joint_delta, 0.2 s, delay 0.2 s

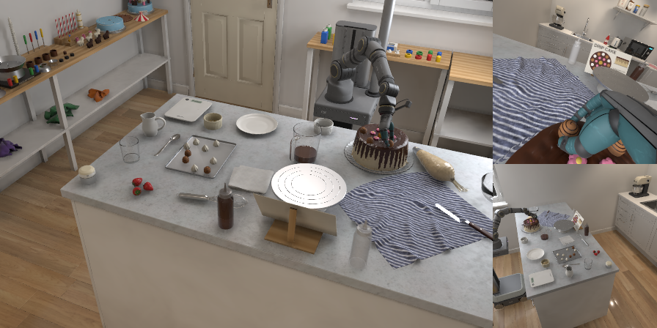R joints -48 38 -21 74 -8 30 68, 590 330 136, 13 40 -91, 95 -31 0, 13, tips 13 22 104, 13 57 105, 6 37 54. Torso joints 576. Base. Camera 2343 425 1162, -76 -31 -57, -39 92 1

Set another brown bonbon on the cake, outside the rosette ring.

R498501499505499494502487t500506499i501494499m500500501 B500500500
